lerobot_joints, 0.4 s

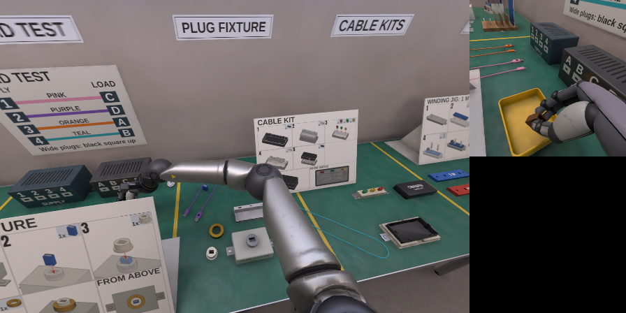R joints 89 22 84 75 107 37 -142, 570 120 872, -31 56 -76, 92 38 -10, 7, tips 13 29 104, 20 48 106, 6 49 105, -9 36 47. Torso joints 674. Base. Camera 126 -42 1356, 67 -37 -64, -48 -88 0
{"j1.pos": 89.4, "j2.pos": 22.2, "j3.pos": 83.8, "j4.pos": 75.1, "j5.pos": 106.8, "j6.pos": 37.5, "j7.pos": -142.3, "grip.pos": 9, "thumb_x.pos": 12.7, "thumb_y.pos": 29.0, "thumb_z.pos": 104.2, "index_x.pos": 20.0, "index_y.pos": 48.1, "index_z.pos": 105.8, "middle_x.pos": 5.5, "middle_y.pos": 48.9, "middle_z.pos": 105.0, "ring_x.pos": -9.0, "ring_y.pos": 36.1, "ring_z.pos": 46.7, "t1.pos": 673.5, "forward.pos": 0.0, "left.pos": 0.0, "turn_left.pos": 0.0}

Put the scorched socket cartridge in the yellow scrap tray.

{"j1.pos": 86.1, "j2.pos": 17.0, "j3.pos": 83.1, "j4.pos": 69.5, "j5.pos": 105.8, "j6.pos": 35.1, "j7.pos": -143.4, "grip.pos": 0, "thumb_x.pos": 14.8, "thumb_y.pos": 45.1, "thumb_z.pos": 98.0, "index_x.pos": 18.1, "index_y.pos": 38.9, "index_z.pos": 102.3, "middle_x.pos": 4.4, "middle_y.pos": 41.9, "middle_z.pos": 101.5, "ring_x.pos": -9.1, "ring_y.pos": 36.1, "ring_z.pos": 46.6, "t1.pos": 673.5, "forward.pos": -0.2, "left.pos": 0.1, "turn_left.pos": 0.0}
